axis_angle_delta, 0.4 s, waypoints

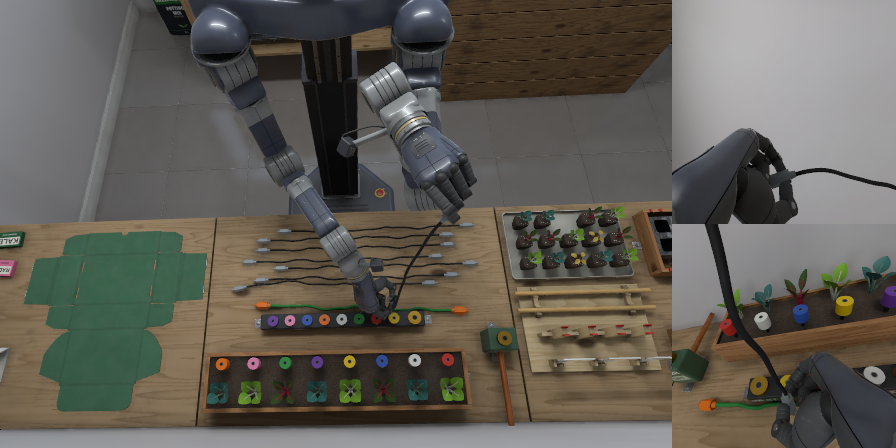R 554 154 77, -4 74 -67, 92 -24 -31, 1, tips 18 36 105, 18 59 107, 6 45 63, -10 43 56, -22 42 51. L 530 207 566, 66 51 -56, -65 1 -76, 2, tips 18 -34 106, 18 -58 108, 6 -45 63, -10 -43 56, -22 -42 51. Base. Camera 760 55 1143, -37 -4 -93, 2 100 -5

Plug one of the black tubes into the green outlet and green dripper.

right position: -0.8 -14.6 3.8; rotation: -0.59 -0.60 -0.54 13.9; gripper: 0.0; thumb: 0.1 0.9 -0.4; index: 0.2 -1.1 -0.7; middle: 0.0 -0.1 0.1; ring: -0.1 0.0 0.0; little: 0.0 0.0 0.0
left position: -0.2 -0.6 -15.0; rotation: -0.85 0.27 -0.44 25.4; gripper: 0.0; thumb: 0.1 -0.6 -0.2; index: 0.1 0.6 -0.3; middle: 0.0 0.0 0.0; ring: 0.0 0.0 0.0; little: 0.1 0.1 0.0
base: 0.0 0.0 0.0
